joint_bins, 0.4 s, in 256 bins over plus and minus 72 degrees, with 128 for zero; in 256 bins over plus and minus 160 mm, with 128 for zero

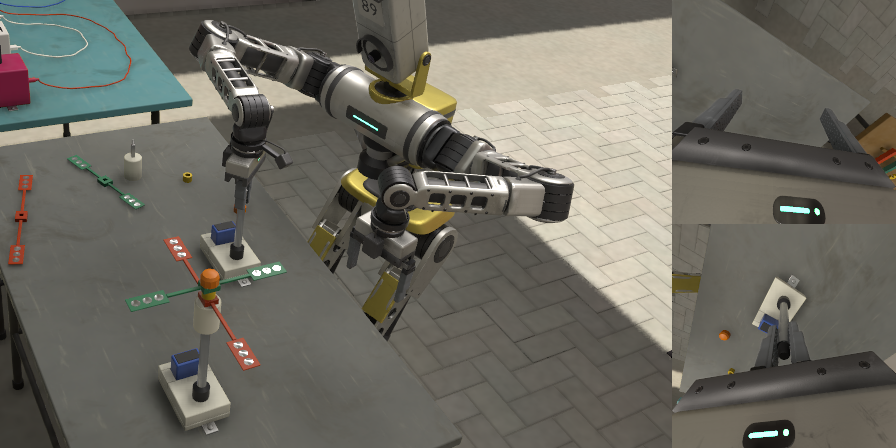R joints 114 17 -100 87 -67 89 -50, 444 -29 187, 0 0 -100, 89 46 0, 15. L joints 134 61 -123 108 -69 91 -139, 400 300 182, 0 0 -100, 0 100 0, 110. Torso joints 326. Base. Camera 1427 948 1177, -65 -48 -59, -67 72 15

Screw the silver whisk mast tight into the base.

135 126 118 128 136 121 208 0 128 128 128 128 128 128 128 255 129 128 128 128
